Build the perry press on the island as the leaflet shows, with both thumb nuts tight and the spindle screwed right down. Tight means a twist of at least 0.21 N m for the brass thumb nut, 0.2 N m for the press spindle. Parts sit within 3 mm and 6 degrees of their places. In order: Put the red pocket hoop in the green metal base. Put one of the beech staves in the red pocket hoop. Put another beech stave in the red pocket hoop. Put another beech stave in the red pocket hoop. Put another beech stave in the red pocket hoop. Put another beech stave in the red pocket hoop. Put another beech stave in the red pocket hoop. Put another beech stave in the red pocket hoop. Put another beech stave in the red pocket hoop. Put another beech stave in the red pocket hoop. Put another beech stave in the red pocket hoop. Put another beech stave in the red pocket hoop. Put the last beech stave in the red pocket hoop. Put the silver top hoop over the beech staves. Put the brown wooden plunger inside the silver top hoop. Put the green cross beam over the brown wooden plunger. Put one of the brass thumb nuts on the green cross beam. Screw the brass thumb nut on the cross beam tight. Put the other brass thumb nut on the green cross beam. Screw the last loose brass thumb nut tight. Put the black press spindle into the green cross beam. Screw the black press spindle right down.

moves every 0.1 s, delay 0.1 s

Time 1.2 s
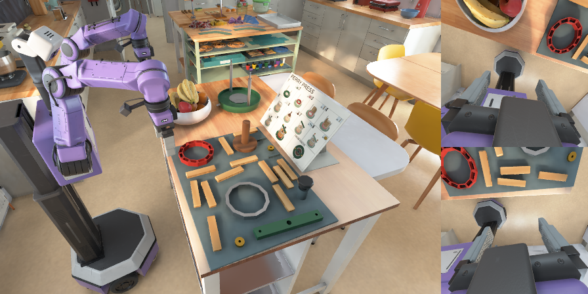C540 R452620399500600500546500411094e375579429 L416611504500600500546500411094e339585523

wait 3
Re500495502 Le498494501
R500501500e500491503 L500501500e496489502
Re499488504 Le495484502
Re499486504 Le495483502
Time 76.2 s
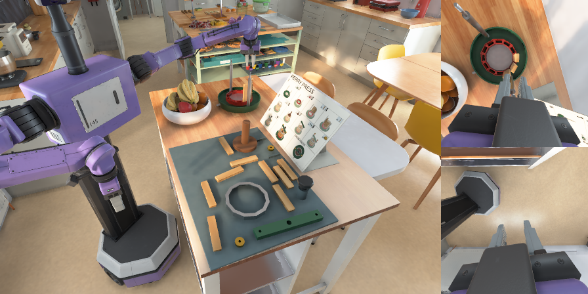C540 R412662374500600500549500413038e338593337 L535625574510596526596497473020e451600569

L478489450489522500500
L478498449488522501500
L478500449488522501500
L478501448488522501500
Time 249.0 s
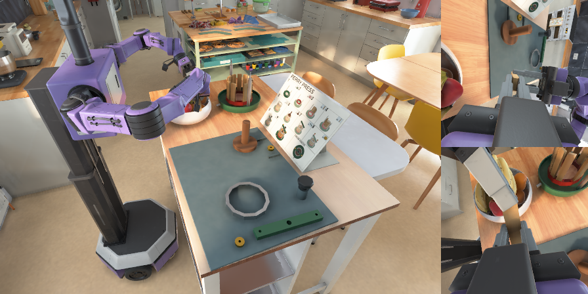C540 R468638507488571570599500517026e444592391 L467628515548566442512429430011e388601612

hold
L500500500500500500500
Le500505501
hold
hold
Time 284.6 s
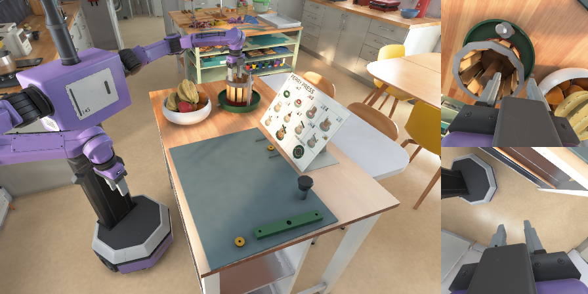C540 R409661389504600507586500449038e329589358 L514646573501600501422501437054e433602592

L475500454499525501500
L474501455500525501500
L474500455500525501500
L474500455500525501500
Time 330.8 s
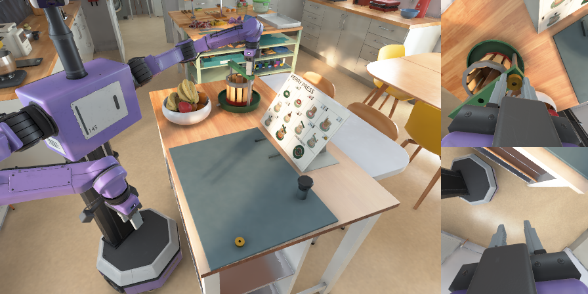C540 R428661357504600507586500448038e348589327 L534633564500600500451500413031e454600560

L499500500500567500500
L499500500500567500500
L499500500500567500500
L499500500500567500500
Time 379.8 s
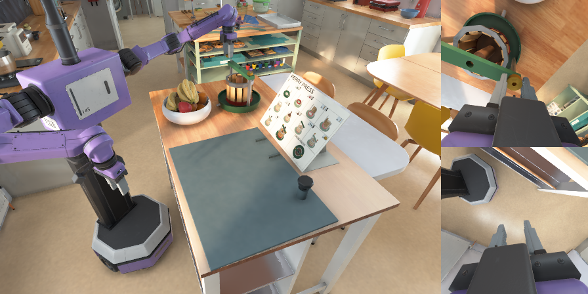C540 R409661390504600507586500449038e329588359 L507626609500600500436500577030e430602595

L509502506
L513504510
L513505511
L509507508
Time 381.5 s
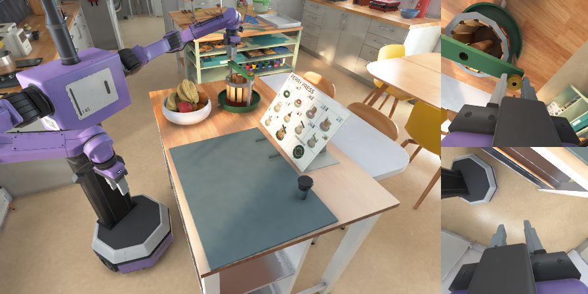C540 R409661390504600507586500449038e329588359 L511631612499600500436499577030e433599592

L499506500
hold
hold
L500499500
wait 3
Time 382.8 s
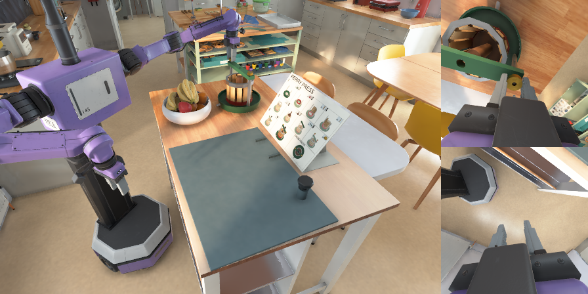C540 R409661390504600507586500449038e329588359 L511633612499600500450500587030e433599592

L500500500500549500500
L500500500500550500500
L500500500500547500500
L500500500500541500500
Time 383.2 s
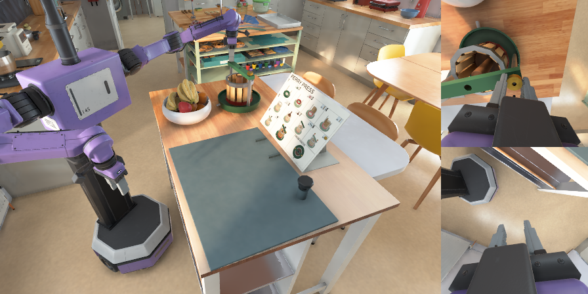C540 R409661390504600507586500449038e329588359 L511633612500600500504500600030e433599592

L500500500500528500500
hold
hold
hold
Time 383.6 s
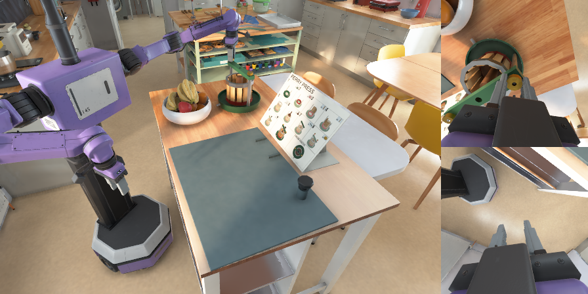C540 R409661390504600507586500449038e329588359 L511633612500600501535500594030e433600592

hold
L500500500500483500514
L500500500500465500511
L500500500500447500500
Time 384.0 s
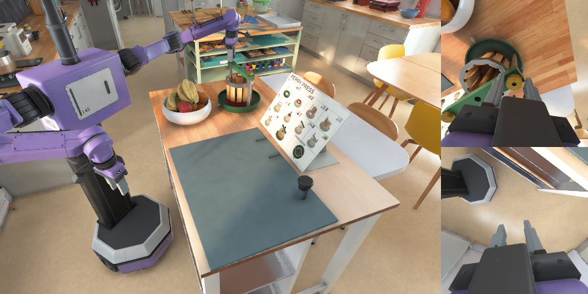C540 R409661390504600507586500449038e329588359 L511633612500600501526500596044e433600592

L499499500500437500500
L499499500500432500500
L499499500500430500500
L500500500500430500500
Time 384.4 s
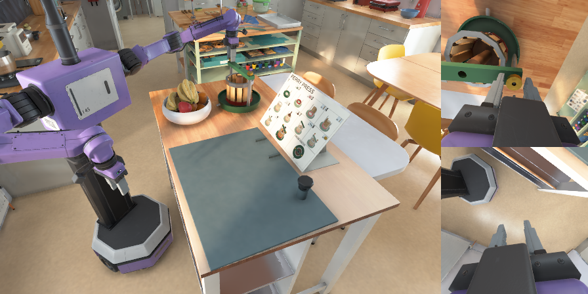C540 R409661390504600507586500449038e329588359 L511633612500600500456500590041e433599592

L500500499500430500500
L500500499500430500500
L500500500500430501500
L500500500500430501500
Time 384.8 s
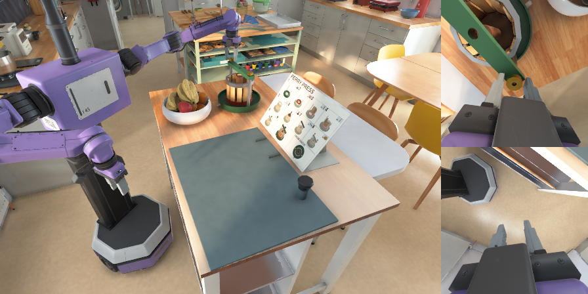C540 R409661390504600507586500449038e329588359 L511633612500600500405500530041e433599592

L500500500500430500500
L500500500501430500500
L499500500500430500500
L499500500500430500500
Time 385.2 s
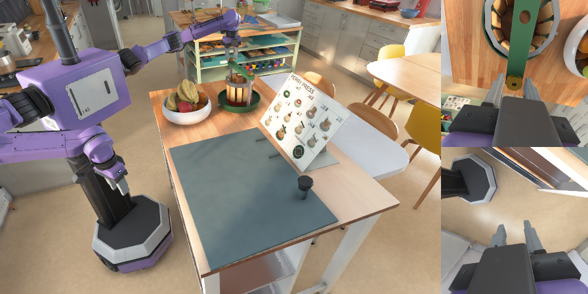C540 R409661390504600507586500449038e329588359 L511633612500600499413500451041e433599592

L499500500500430500500
L500500500500430500500
L500499500500430500500
L500500499500430500500
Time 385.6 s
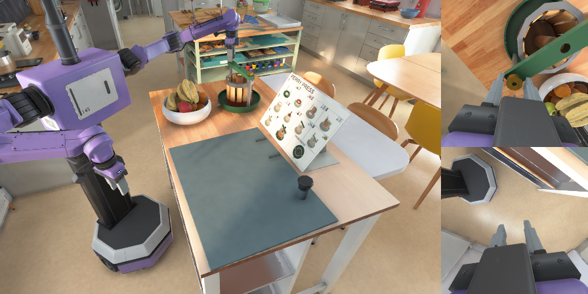C540 R409661390504600507586500449038e329588359 L511633612500600500486500401041e432599593

L500499499500430500500
L500500500500429500500
L500500500500429500500
L500500500500430500500
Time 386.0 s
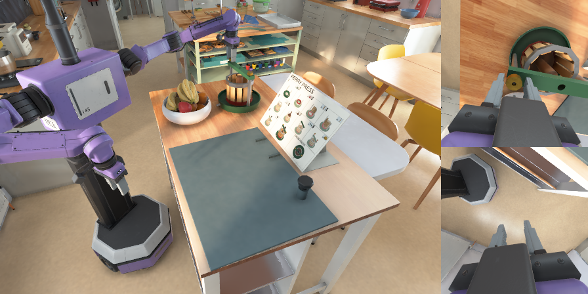C540 R409661390504600507586500449038e329588359 L511633612501600500554500416041e432599593

L500500500500431500500
L500499500500436499500
L500499500500444499500
L500500500500462500500
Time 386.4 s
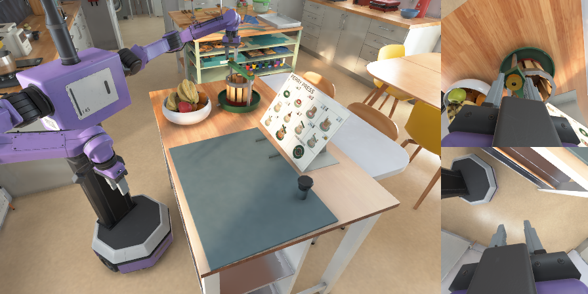C540 R409661390504600507586500449038e329588359 L511633612501600501598499479041e432599593

L500500500500480500500
hold
hold
hold
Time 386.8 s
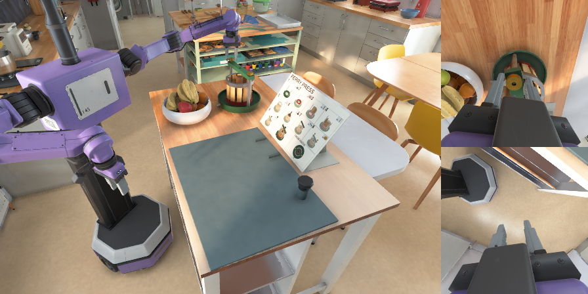C540 R409661390504600507586500449038e329588359 L511633612501600501600499504041e432599593

L499500500500500500460
hold
hold
hold
L500500500500503500500
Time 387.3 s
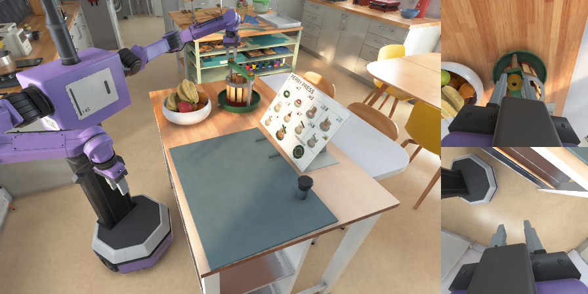C540 R409661390504600507586500449038e329588359 L511633612501600501600499504031e432599593

L500500500500517500500
L500500500500534500500
L500500500500552500500
L500500500500562500500
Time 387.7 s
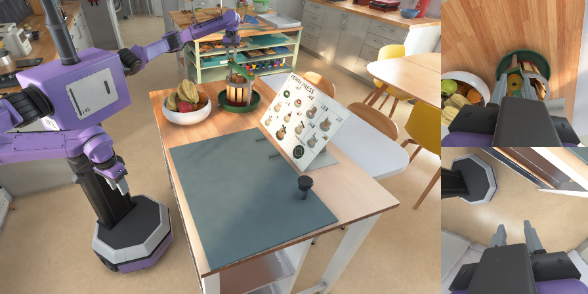C540 R409661390504600507586500449038e329588359 L511633612501600501598499481031e432599593

L500500500500568500500
L500500500500570500500
L500500500500570500500
L500500500500570500500
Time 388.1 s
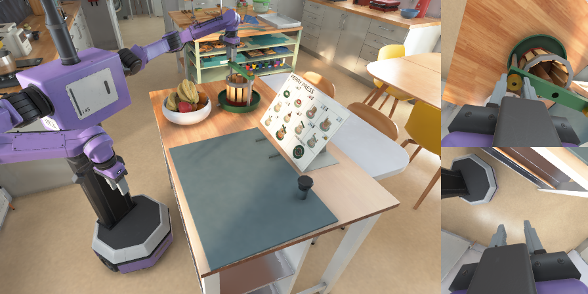C540 R409661390504600507586500449038e329588359 L511633612501600500556499417031e432599593

L500500500500570500500
L500500500500570501500
L500500500500570501500
L500500500500571500500
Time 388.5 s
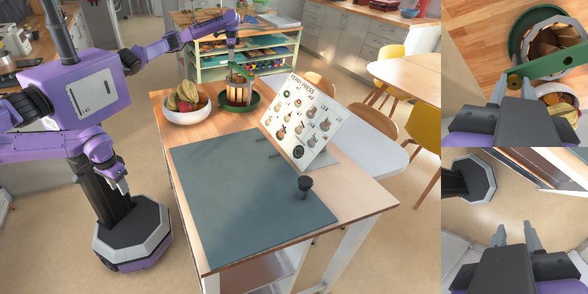C540 R409661390504600507586500449038e329588359 L511633612500600499479499402031e432599593

L500500500500571500500
L500500500500571500500
L500500500500570500500
L500500500500570500500
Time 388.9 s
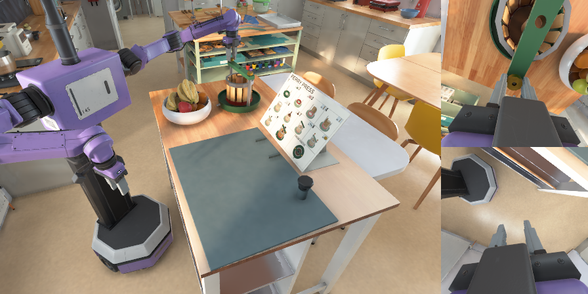C540 R409661390504600507586500449038e329588359 L511633612500600500409499458031e433598592

L500500500500570500500
L500500500500570500500
L499500500500570500500
L499500500500570500500
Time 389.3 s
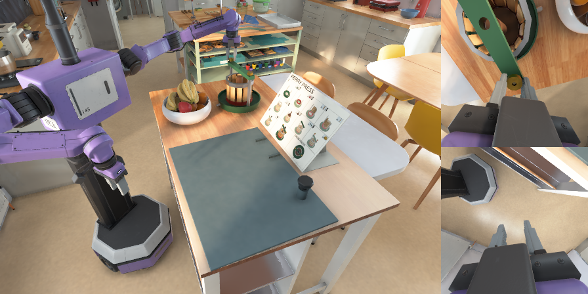C540 R409661390504600507586500449038e329588359 L511633612499600500404499527031e433598592

L499500500500570500500
L499500500500571500500
L500500500500571500500
L500500500500570500500
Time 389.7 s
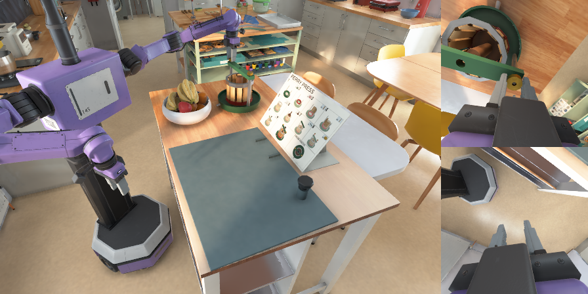C540 R409661390504600507586500449038e329588359 L511633612500600500454499589031e433599592

L500500500500564500500
L500500500500556500500
L500500500500538500500
hold
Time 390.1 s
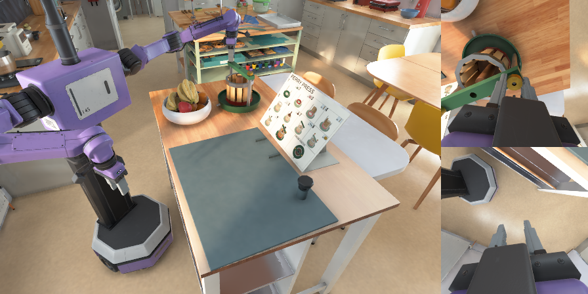C540 R409661390504600507586500449038e329588359 L511633612500600501525499597031e432599592

hold
hold
hold
L499500500500483500515
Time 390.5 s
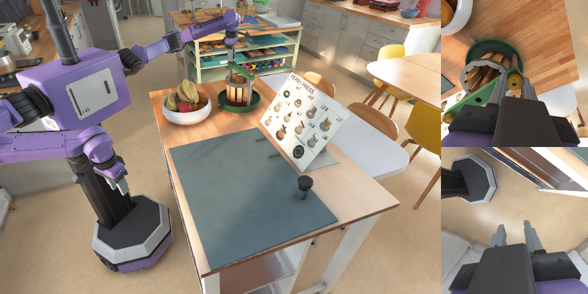C540 R409661390504600507586500449038e329588359 L511633612500600501534499594031e432599592

L499500500500465500510
L499500500500447500500
L500500500500438500500
L500499500500433500500
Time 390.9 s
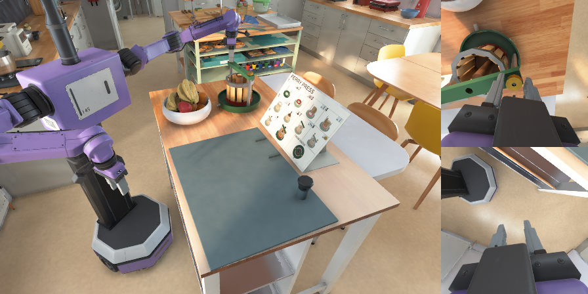C540 R409661390504600507586500449038e329588359 L511633612500600501495499600041e432599593

L500499499500430500500
L500500499500430500500
L500500500500430500500
L500500500500430500500
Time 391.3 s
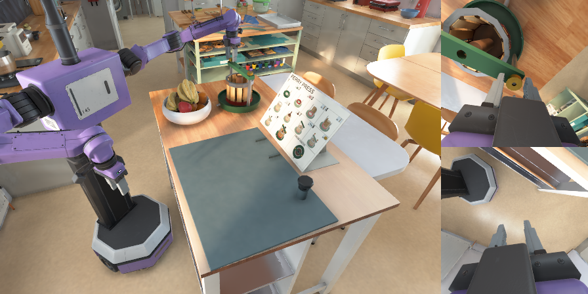C540 R409661390504600507586500449038e329588359 L511633612500600500425500566041e432599592

L500500500500429500500
L500500500500429500500
L499500500500430501500
L499500500500430500500
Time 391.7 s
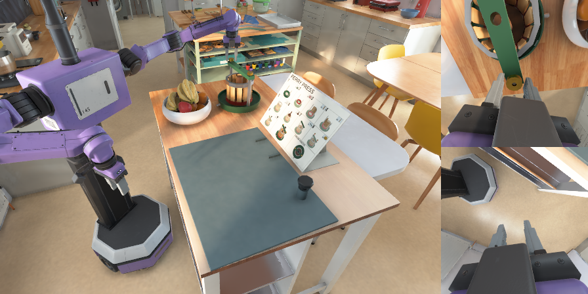C540 R409661390504600507586500449038e329588359 L511633612500600500401500489041e433598592

L500500500500430500500
L500500500500430500500
L500499500500430500500
L500500500500430500500
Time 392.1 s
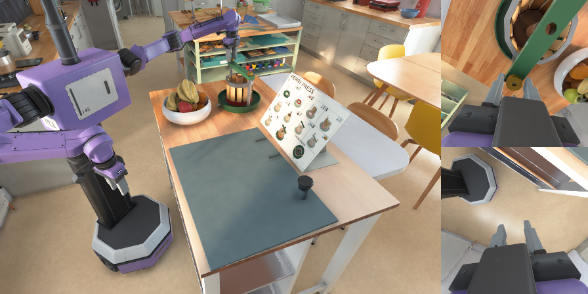C540 R409661390504600507586500449038e329588359 L511633612500600499439500420041e432598592

L500500500500430500500
L500500500500430500500
L500500500500430500500
L500499500500430500500
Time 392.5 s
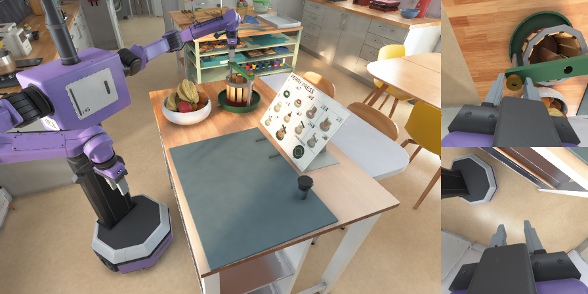C540 R409661390504600507586500449038e329588359 L511633612500600500516500401041e432598593

L499500500500430500500
L499499500500430500500
L500500500500430499500
L500500500500435499500e500504501
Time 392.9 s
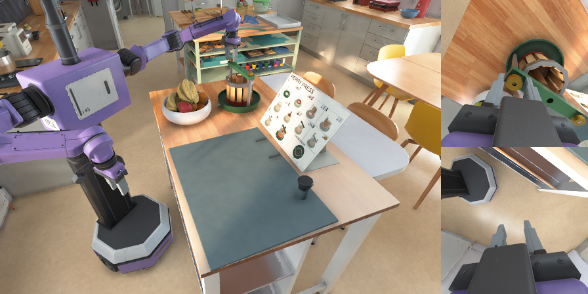C540 R409661390504600507586500449038e329588359 L511633612500600500583500444041e432598593

L500500500500443500500
L499500500500462500500
hold
hold
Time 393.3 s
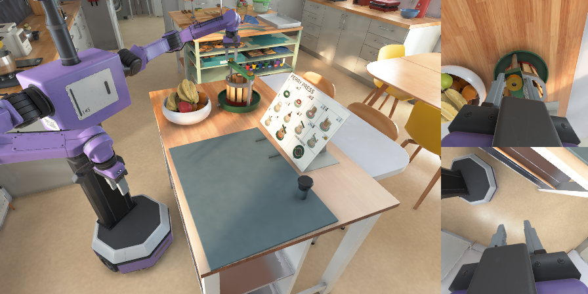C540 R409661390504600507586500449038e329588359 L511633612500600501600500501041e432599593

L500500500
hold
L500500500500500500460
hold
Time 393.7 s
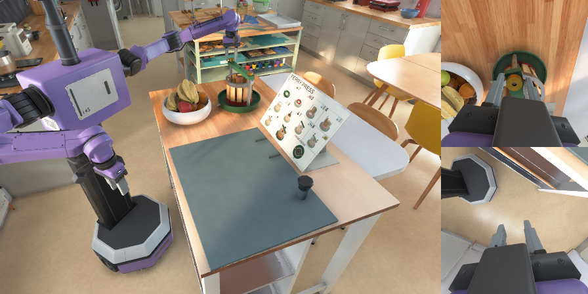C540 R409661390504600507586500449038e329588359 L511633612501600501600499504039e432599593

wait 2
L500500500500503500500
L500500499500517500500
L500500499500534500500
L500500499500552500500
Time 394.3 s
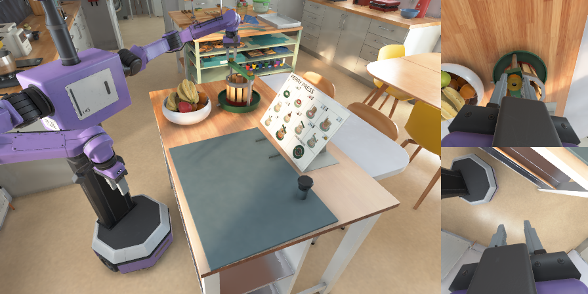C540 R409661390504600507586500449038e329588359 L511633612501600501600499499030e432599593

L500500499500562500500
L500500499500568500500
L500500499500570500500
L499500499500570501500
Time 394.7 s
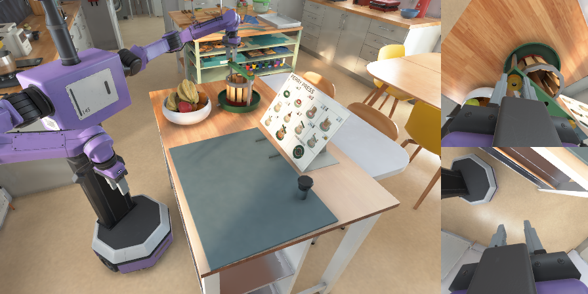C540 R409661390504600507586500449038e329588359 L511633612501600500579499438030e432599593

L499500500500570501500
L499500500500570500500
L499500500500570500500
L499500500500570500500
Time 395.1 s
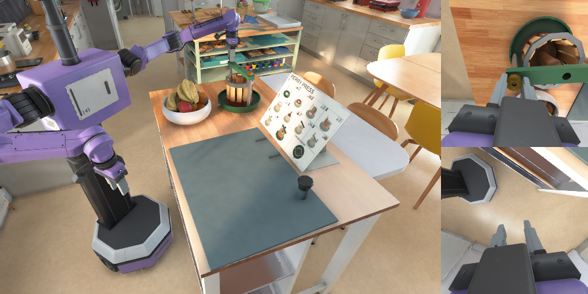C540 R409661390504600507586500449038e329588359 L511633612501600499499499400030e432599593

L499500500500570500500
L499500500500571500500
L499500500500571500500
L499500500500571500500
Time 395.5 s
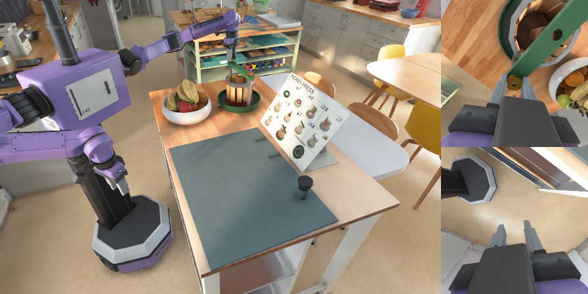C540 R409661390504600507586500449038e329588359 L511633612500600499434500425030e432599592

L499500500500570500500
L500500500500570500500
L500500500500570500500
L500500500500570500500
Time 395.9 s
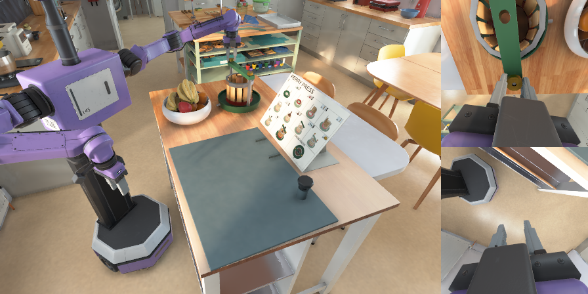C540 R409661390504600507586500449038e329588359 L511633612500600499400500497030e433598592

L500500500500570500500
L500500500500570500500
L500500500500571500500
L500500500500571500500
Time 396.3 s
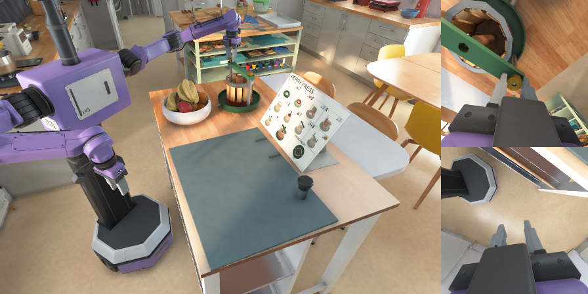C540 R409661390504600507586500449038e329588359 L511633612499600500429500571030e433598592

L500500500500570500500
L500500500500564500500
L500500500500556500500
L500500500500538500500
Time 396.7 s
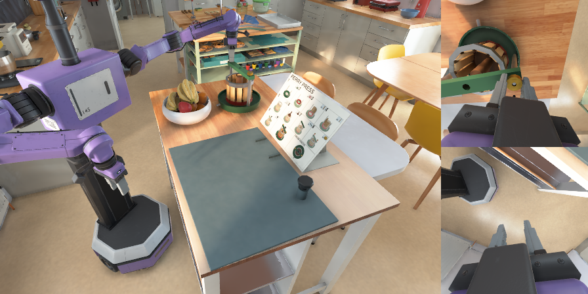C540 R409661390504600507586500449038e329588359 L511633612499600501502499600030e433599592

hold
hold
hold
hold
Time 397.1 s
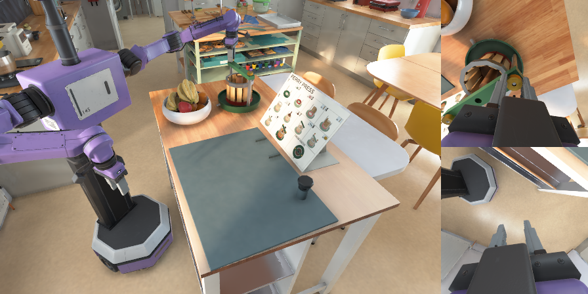C540 R409661390504600507586500449038e329588359 L511633612500600501535499594030e432599592

L500500500500483500515
L500500500500465500510
L500500500500447500500
L500500500500437500500
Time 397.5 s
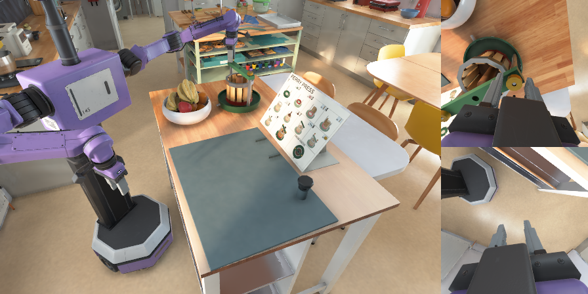C540 R409661390504600507586500449038e329588359 L511633612499600501512499599040e433599592

L500499500500432500500
L500499500500430500500
L500499500500430500500
L500500500501430500500
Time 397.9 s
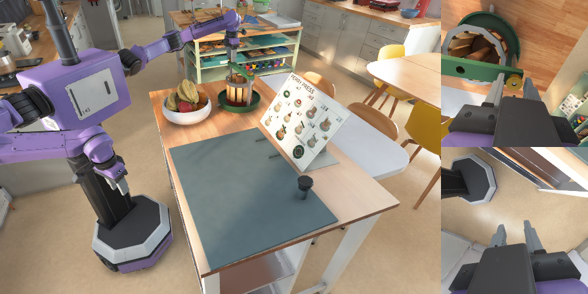C540 R409661390504600507586500449038e329588359 L511633612499600500447500585040e433598592

L500500500501430500500
L500500500500430500500
L500500499500430500500
L500500499500430500500
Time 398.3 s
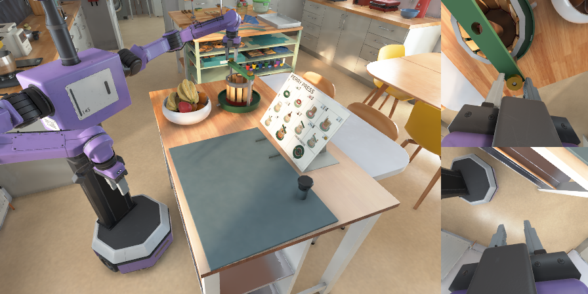C540 R409661390504600507586500449038e329588359 L511633612499600500402499520040e433598592

L500500500500430500500
L500500500500430500500
L499500500500430500500e500504501
L499500500500430500500
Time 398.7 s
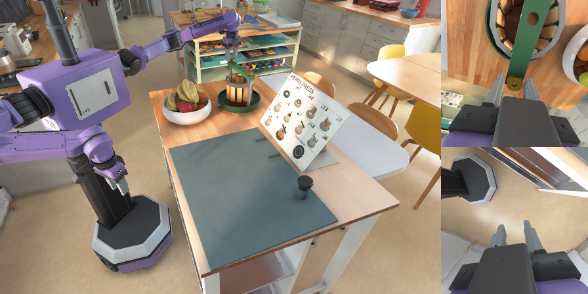C540 R409661390504600507586500449038e329588359 L512633612500600499418500442040e432597592

L499500500500430500500
L500499500500430500500
L500499500500430500500
L500500500500429500500
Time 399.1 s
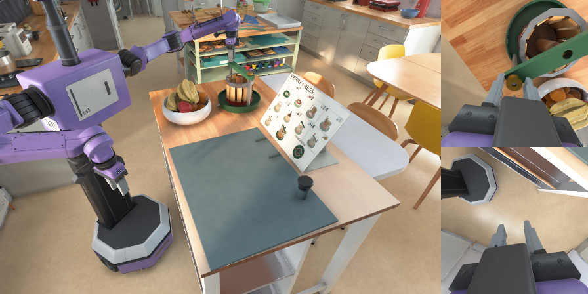C540 R409661390504600507586500449038e329589359 L511633612500600500496500400040e432598593

L500500500500429500500
L500500500500430500500
L500499500500430500500e501503500
L500500500500431500500
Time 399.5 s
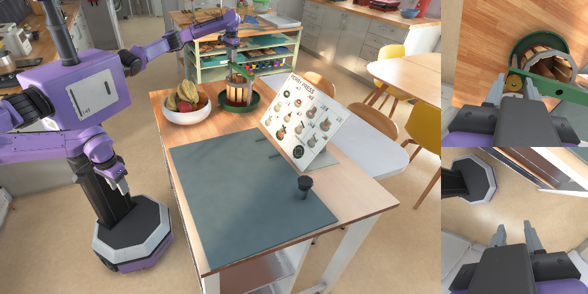C540 R409661390504600507586500449038e329589359 L512633612501600500563500422040e432598593

L500500500500435500500
L500500501500444500500
L500500500500462499500
hold
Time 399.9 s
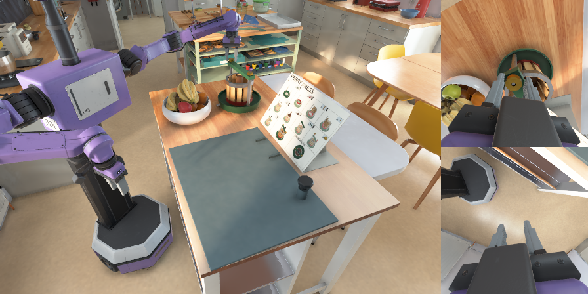C540 R409661390504600507586500449038e329588359 L512633613500600500600500493040e432599592

hold
L500500500500499500500
hold
L500499500500500500460
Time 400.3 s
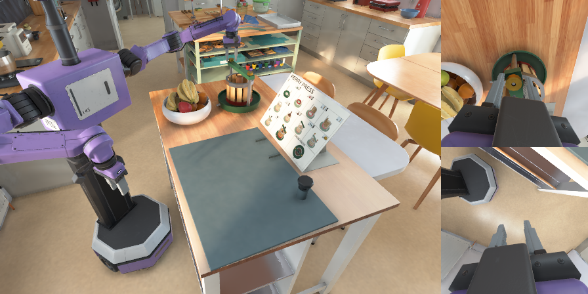C540 R409661390504600507586500449038e329588359 L512633612501600501600499504040e432599593

hold
hold
hold
L501500500500503500500
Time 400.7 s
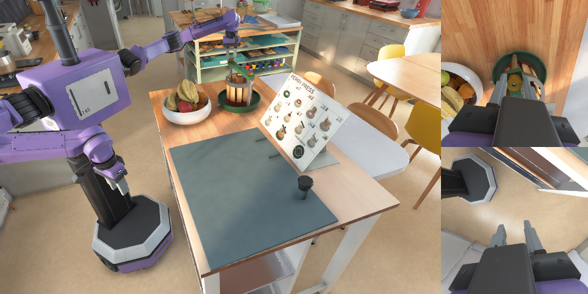C540 R409661390504600507586500449038e329588359 L511633613501600501600499504031e432599593

L501500500500517500500
L501500500500535500500
L501500500500552500500
L500500499500562500500
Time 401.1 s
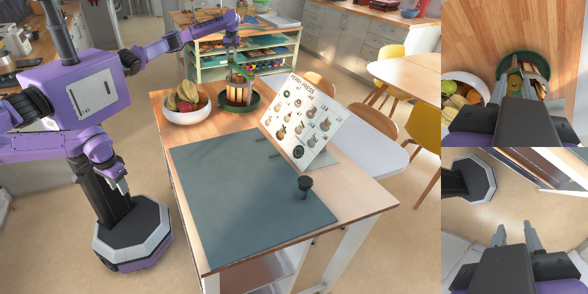C540 R409661390504600507586500449038e329588359 L511633613501600500598499481031e432599593

L500500499500568500500
L500500499500570500500
L500500499500570500500
L500500499500570500500
